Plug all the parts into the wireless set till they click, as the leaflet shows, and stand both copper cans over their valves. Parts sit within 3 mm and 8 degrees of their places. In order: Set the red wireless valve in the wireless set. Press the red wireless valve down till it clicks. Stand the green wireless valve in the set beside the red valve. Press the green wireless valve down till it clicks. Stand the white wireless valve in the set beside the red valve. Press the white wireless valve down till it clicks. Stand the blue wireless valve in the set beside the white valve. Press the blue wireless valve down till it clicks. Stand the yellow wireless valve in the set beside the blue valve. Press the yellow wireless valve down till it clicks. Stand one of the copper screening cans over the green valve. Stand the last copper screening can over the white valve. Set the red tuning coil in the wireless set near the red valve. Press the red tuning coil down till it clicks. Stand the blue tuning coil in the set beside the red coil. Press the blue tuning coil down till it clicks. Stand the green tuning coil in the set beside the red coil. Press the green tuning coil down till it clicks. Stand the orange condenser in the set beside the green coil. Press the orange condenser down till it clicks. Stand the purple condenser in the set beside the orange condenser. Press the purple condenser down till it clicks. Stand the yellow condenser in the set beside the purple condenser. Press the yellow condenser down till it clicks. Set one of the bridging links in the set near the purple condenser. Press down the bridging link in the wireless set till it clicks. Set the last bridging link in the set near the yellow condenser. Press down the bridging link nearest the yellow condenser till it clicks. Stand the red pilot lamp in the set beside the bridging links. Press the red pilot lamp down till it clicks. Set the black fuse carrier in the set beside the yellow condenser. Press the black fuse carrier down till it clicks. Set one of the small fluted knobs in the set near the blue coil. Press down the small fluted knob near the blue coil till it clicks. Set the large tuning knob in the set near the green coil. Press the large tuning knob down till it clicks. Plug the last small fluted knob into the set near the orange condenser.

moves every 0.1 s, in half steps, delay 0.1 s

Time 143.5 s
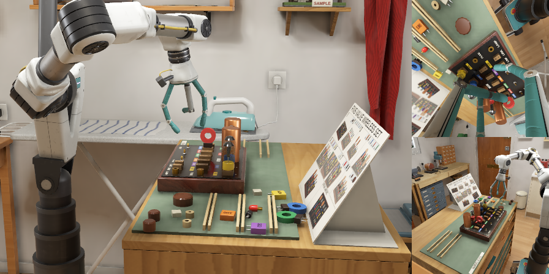C514 R491586626516597518469488594079t500553654i537521700m463522700e438511535

Re498542494
Re501542494
R498498504e501542494
Re504538495
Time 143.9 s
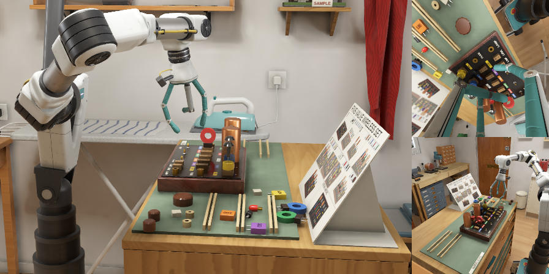C514 R491585626516597518469487594079t500553654i537521700m463522700e438517535

R498500504e504534495
Re502526496
hold
hold
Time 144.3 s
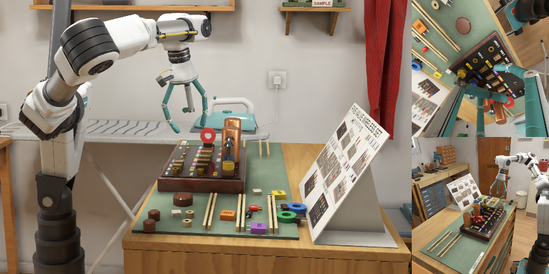C514 R491586626516597518469487594079t500553654i537521700m463522700e438522535

hold
hold
hold
R498482501500498500500
